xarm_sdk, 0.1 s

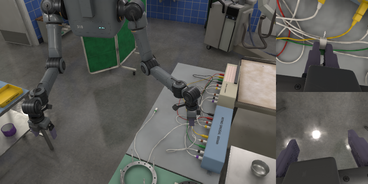R 585 -149 101, 0 0 -100, 0 -100 0, 94. L 349 619 74, 0 13 -99, 100 0 0, 11. Base. Camera 1197 501 996, -75 -16 -65, -19 98 -3
right.set_servo_cartesian([585.0, -148.6, 100.7, -180.0, 0.0, 0.0])
right.set_gripper_position(850)
left.set_servo_cartesian([349.1, 619.5, 74.0, 179.8, -7.6, 89.8])
left.set_gripper_position(102)
base.move(0.0, 0.0, 0.0)

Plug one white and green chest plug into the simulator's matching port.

right.set_servo_cartesian([584.8, -148.6, 100.6, -180.0, 0.0, 0.0])
left.set_servo_cartesian([357.1, 647.8, 71.9, 179.7, -7.8, 81.8])
left.set_gripper_position(2)
base.move(0.0, -0.1, 0.0)
